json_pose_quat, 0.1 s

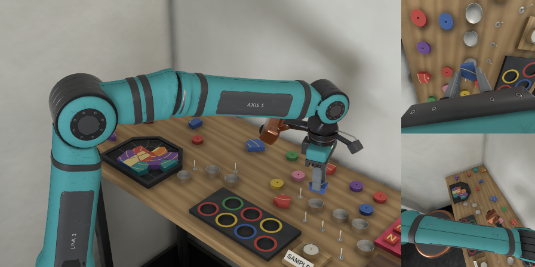R 641 -315 82, 0 0 -100, -96 -29 0, 34. Camera -423 -929 992, 61 58 -54, 67 -74 -3
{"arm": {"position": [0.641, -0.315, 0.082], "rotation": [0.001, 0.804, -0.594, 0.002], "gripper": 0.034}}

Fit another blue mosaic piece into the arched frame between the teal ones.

{"arm": {"position": [0.589, -0.256, 0.082], "rotation": [0.001, 0.788, -0.615, 0.002], "gripper": 0.024}}
